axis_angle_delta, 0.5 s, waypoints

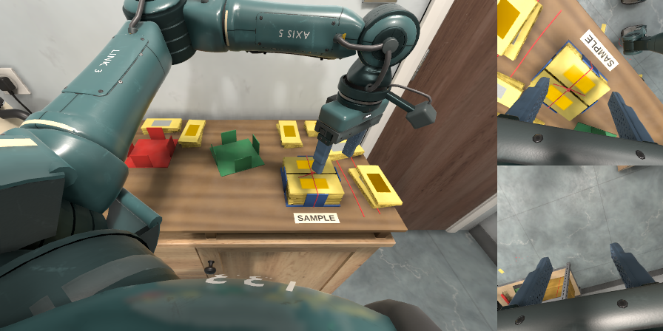R 252 -399 1039, 1 0 -100, 87 50 1, 76. L 438 81 1002, 0 1 -100, -92 38 1, 78. Base. Head 35 45. Camera 96 47 1281, 58 40 -71, 57 -82 0

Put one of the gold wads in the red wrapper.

right position: 0.0 0.0 0.0
left position: 9.0 -13.0 -7.2; rotation: 0.01 0.00 -1.00 31.0; gripper: 7.6
base: 0.0 0.0 0.0
